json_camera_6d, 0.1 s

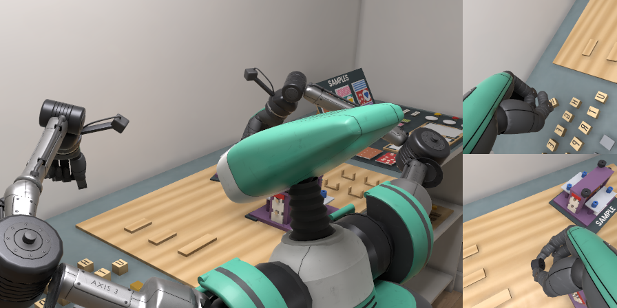R 23 -5 1465, -51 86 2, -10 -8 99, 0, tips 14 44 121, 15 70 125, 7 45 63, -10 43 56, -22 42 50. L -317 80 1176, -3 93 36, 34 35 -87, 0, tips 35 -65 103, 21 -42 64, 6 -40 64, -10 -37 58, -22 -37 54. Base. Camera 1566, 2 -93 -37
{"right": {"position": [0.023, -0.005, 1.465], "rotation": [-0.855, -0.503, -0.129, -0.102, -0.082, 0.991], "gripper": 0.000, "thumb": [0.014, 0.044, 0.121], "index": [0.015, 0.070, 0.125], "middle": [0.007, 0.045, 0.063], "ring": [-0.010, 0.043, 0.056], "little": [-0.022, 0.042, 0.050]}, "left": {"position": [-0.317, 0.080, 1.176], "rotation": [0.939, -0.099, 0.328, 0.342, 0.345, -0.874], "gripper": 0.000, "thumb": [0.035, -0.065, 0.103], "index": [0.021, -0.042, 0.064], "middle": [0.006, -0.040, 0.064], "ring": [-0.010, -0.037, 0.058], "little": [-0.022, -0.037, 0.054]}, "base": [0.000, 0.000, 0.000]}

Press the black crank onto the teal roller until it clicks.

{"right": {"position": [0.023, -0.004, 1.465], "rotation": [-0.855, -0.503, -0.128, -0.101, -0.081, 0.992], "gripper": 0.000, "thumb": [0.019, 0.077, 0.100], "index": [0.027, 0.013, 0.088], "middle": [0.007, 0.045, 0.063], "ring": [-0.011, 0.043, 0.056], "little": [-0.022, 0.042, 0.050]}, "left": {"position": [-0.317, 0.081, 1.176], "rotation": [0.939, -0.099, 0.328, 0.342, 0.345, -0.874], "gripper": 0.000, "thumb": [0.035, -0.065, 0.102], "index": [0.021, -0.042, 0.064], "middle": [0.005, -0.040, 0.064], "ring": [-0.010, -0.038, 0.058], "little": [-0.022, -0.037, 0.054]}, "base": [-0.002, -0.007, -0.012]}
